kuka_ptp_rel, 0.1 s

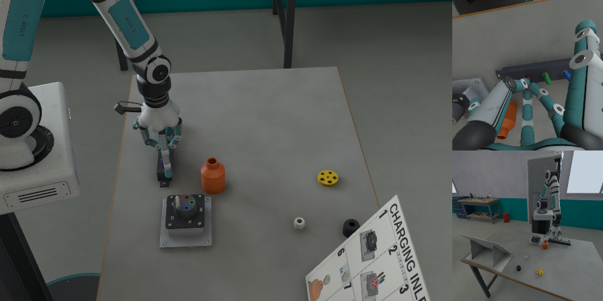R joints -22 21 140 1 19 8, 372 127 69, 0 1 -100, 97 23 1, 2, tips 0 -7 146, 104 -34 137, 6 7 146, -6 9 147, -102 -33 139. Torso joints 705. Base. Camera 262 -932 1035, 18 70 -69, 96 -28 -3

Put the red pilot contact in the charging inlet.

PTP_REL {A1 0.00, A2 -2.37, A3 0.17, A4 -0.07, A5 2.19, A6 0.07}
GRIP(0.0)
SET_thumb({thumb_x 0.0, thumb_y -3.0, thumb_z 3.0})
SET_index({index_x -1.4, index_y 0.5, index_z 1.3})
SET_middle({middle_x 2.1, middle_y 2.2, middle_z 2.7})
SET_ring({ring_x -1.9, ring_y 2.1, ring_z 3.0})
SET_little({little_x 1.0, little_y -0.5, little_z 0.2})
